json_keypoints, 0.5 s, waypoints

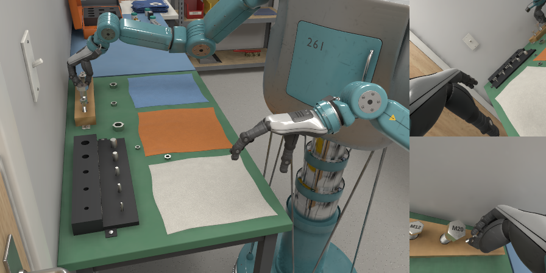R 337 -714 887, 0 1 -100, 43 -90 -1, 5, tips 16 36 124, 21 56 124, 3 56 126. L 407 10 983, 32 -27 -91, -69 59 -42, 96, tips 15 12 123, 21 -106 124, 4 -106 125. Base. Camera 971 323 1430, -66 -54 -53, -65 76 4
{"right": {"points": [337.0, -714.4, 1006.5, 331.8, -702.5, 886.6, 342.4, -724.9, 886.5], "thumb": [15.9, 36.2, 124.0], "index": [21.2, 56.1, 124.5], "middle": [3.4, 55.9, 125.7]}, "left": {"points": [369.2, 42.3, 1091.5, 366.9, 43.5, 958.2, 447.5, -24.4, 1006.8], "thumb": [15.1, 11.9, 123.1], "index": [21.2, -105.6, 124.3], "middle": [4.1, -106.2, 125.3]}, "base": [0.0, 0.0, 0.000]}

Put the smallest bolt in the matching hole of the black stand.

{"right": {"points": [337.0, -714.1, 1021.0, 332.8, -704.7, 901.0, 341.4, -722.7, 900.9], "thumb": [16.6, 48.2, 119.4], "index": [20.1, 50.3, 122.4], "middle": [4.0, 50.3, 123.2]}, "base": [-0.6, 0.2, 0.000]}
